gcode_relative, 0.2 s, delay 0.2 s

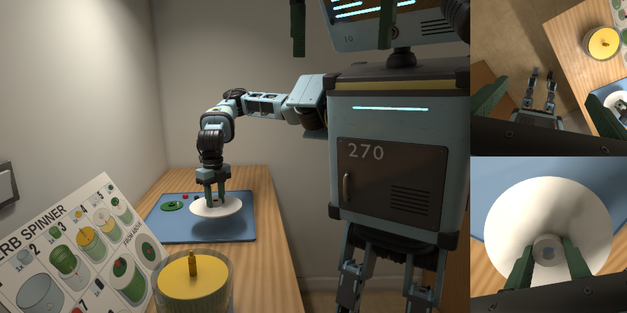R 270 -463 98, 0 0 -100, -99 12 0, 40. L 485 30 530, 1 0 -100, 0 -100 0, 110. Base. Camera 915 214 493, -72 -65 -25, -66 75 -5

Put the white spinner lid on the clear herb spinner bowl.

T1 G91 G1 X33.3 Y25.7 Z15.7 A0.0 B0.0 C0.0 S30.2
